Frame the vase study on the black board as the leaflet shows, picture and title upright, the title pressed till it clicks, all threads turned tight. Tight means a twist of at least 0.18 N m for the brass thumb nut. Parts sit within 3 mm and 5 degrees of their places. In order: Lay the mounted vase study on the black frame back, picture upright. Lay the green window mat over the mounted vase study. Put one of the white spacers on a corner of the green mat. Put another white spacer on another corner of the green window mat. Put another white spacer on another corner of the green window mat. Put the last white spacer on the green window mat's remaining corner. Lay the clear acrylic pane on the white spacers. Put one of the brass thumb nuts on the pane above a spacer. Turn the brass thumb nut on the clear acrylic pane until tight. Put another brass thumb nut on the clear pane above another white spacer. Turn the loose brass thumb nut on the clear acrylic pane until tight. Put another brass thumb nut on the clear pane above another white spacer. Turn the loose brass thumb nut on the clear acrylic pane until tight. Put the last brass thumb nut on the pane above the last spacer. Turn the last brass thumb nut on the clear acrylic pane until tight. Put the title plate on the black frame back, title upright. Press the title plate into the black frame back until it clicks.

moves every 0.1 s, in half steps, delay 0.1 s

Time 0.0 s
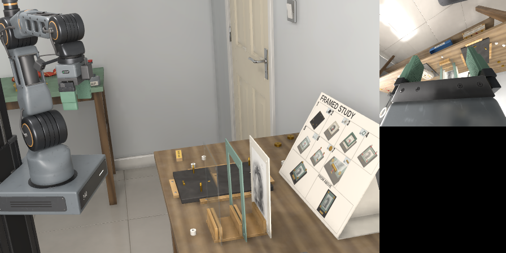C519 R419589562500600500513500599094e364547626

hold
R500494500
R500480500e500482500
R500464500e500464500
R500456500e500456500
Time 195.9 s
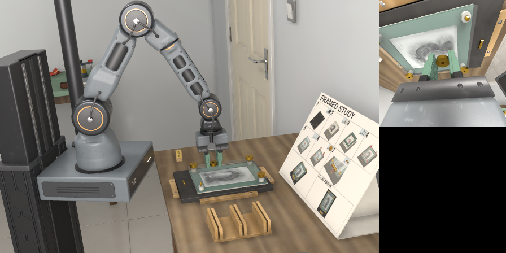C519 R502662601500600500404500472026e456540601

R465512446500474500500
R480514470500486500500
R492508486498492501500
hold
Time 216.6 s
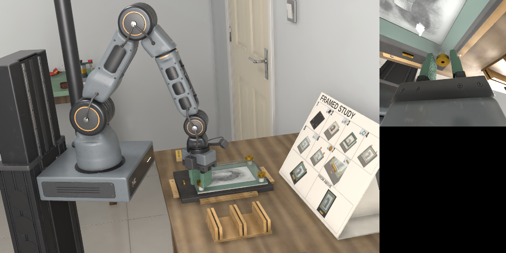C519 R496670593500600500587500450032e460543597

R500500500500388500500
R500500500500390500500
R499500498500388500500
R499500498500388500500
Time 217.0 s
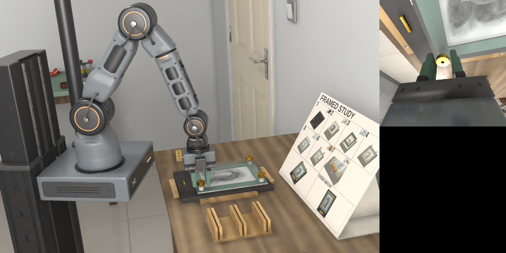C519 R496670593500600500594500533032e460543596

R500500500500388500500
R500500500500388500500
R500500500500388500500
R502500499500390500500
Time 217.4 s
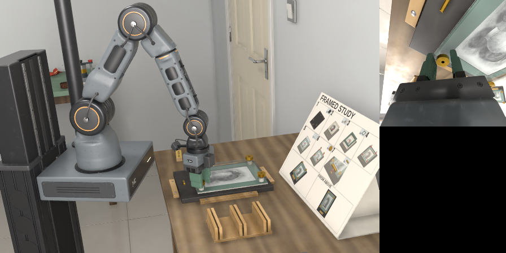C519 R496670593500600500527500596032e460543596

R502500499500390500500
R500500500500386500500
R500500500500388500500
R500500500500388500500
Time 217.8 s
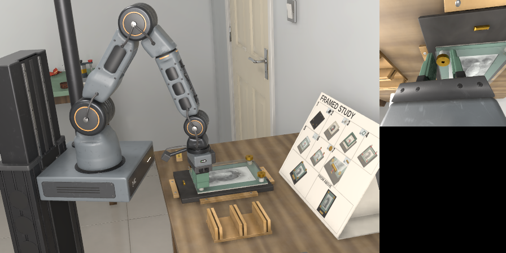C519 R496670593499600501454499589032e461543596

R500500500499388498500
R500498500499388498500
R500498500500388500500
R500500500500396500500
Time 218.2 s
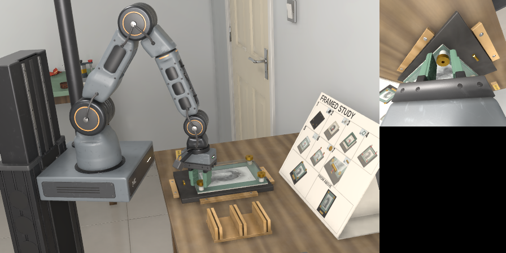C519 R496670593500600500403500523032e460543596

R500500500500436500500
R500500500500478500500
R500500500
hold
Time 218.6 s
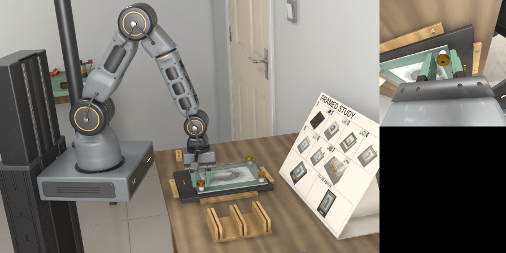C519 R496670593500600500400500494032e460543596

R500500500500500500468
hold
hold
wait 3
R500500500500508500500
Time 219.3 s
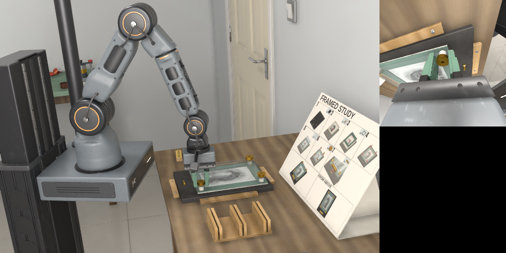C519 R496670593499600500400500494024e460543596

R500500500500548500500
R500500500500588500500
R500500500500604500500
R500500500500608500500
